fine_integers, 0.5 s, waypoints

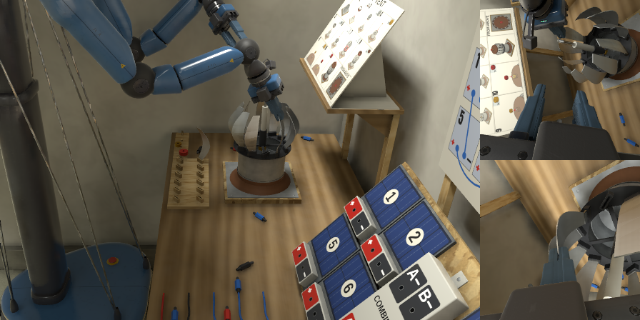R 685 -67 288, 49 -3 -87, -82 31 -48, 0. L 567 158 449, 52 -63 -59, -48 36 -80, 38. Base. Camera 451 -1423 893, 8 87 -49, 100 -6 4
68484,-6739,28835,-15865,21958,-4520,8,56709,15771,44858,-10440,23775,-12763,3764,0,0,0

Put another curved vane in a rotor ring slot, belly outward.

68673,-6868,28127,-15857,21954,-4526,18,56673,15723,44856,-10440,23776,-12762,3764,58,0,-1
